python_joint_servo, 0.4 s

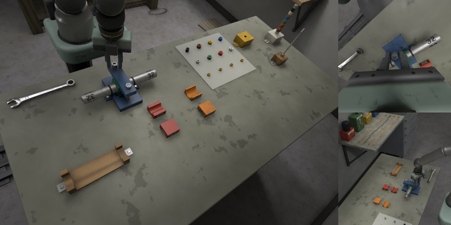R joints 5 0 8 131 0 48 -148, 375 18 103, 1 0 -100, 49 87 0, 27. Torso joints 499. Camera 861 -184 631, -37 41 -83, 54 82 17
arm.servo_j([0.089, 0.001, 0.142, 2.288, 0.000, 0.846, -2.578])
arm.gripper.move(0.027)
torso.move(0.499)

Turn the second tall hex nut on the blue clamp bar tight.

arm.servo_j([0.085, 0.004, 0.140, 2.288, -0.004, 0.844, -2.049])
arm.gripper.move(0.011)
